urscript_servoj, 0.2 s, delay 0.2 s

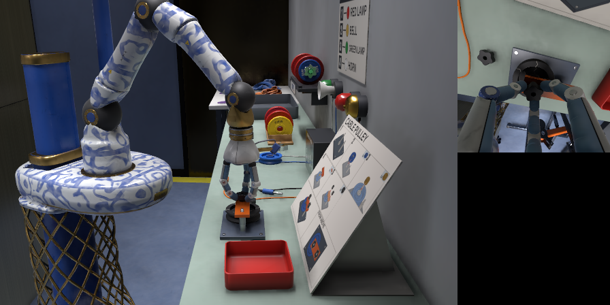R joints -11 29 -8 107 5 44 77, 505 35 930, 0 0 -100, 22 -98 0, 25, tips 0 -22 146, 18 11 147, -16 10 146. Torso joints 555. Base. Camera 1038 -883 1345, -51 82 -27, 85 52 -3
servoj([-0.1866, 0.5143, -0.1338, 1.8685, 0.0940, 0.7662, 1.3515])
rq_move(210)
set_thumb([0.000, -0.022, 0.146])
set_index([0.018, 0.011, 0.147])
set_middle([-0.016, 0.010, 0.146])
set_torso([0.555])
set_base([0.000, 0.000, 0.0000])

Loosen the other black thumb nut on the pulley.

servoj([-0.0095, 0.5050, 0.0898, 1.8744, -0.0595, 0.7686, 0.5195])
rq_move(237)
set_thumb([0.000, -0.012, 0.142])
set_index([0.003, 0.001, 0.139])
set_middle([-0.004, 0.002, 0.140])
set_base([0.000, 0.000, -0.0002])
